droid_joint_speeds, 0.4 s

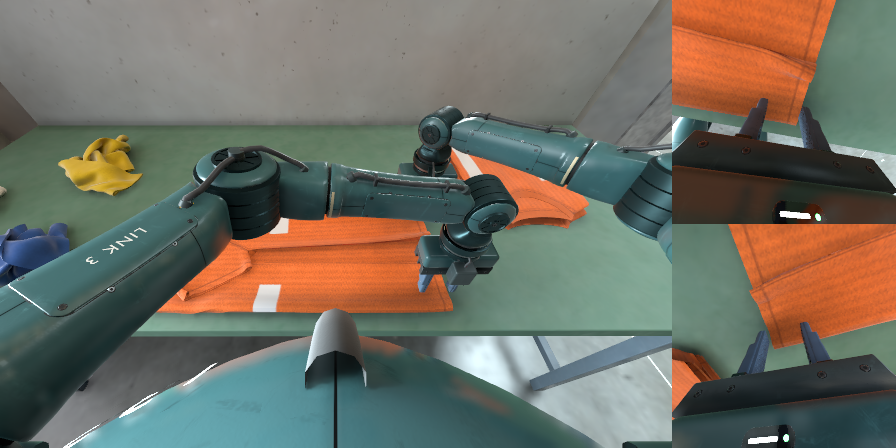R joints 81 32 -91 75 84 -83 -136, 548 -189 840, -1 0 -100, 1 100 0, 45. L joints 81 -20 -98 69 84 -83 90, 354 -192 838, 0 0 -100, 1 -100 0, 45. Torso joints 356. Base. Head 0 48. Camera 108 0 1282, 67 0 -74, 0 -100 0

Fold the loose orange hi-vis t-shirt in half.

[-0.06, -0.01, -0.02, 0.03, -0.05, 0.07, 0.02, 0.59, -0.01, -0.01, -0.09, -0.02, 0.02, 0.08, -0.01, 0.59, -0.002, 0.000, 0.000, 0.000, 0.00, 0.00]
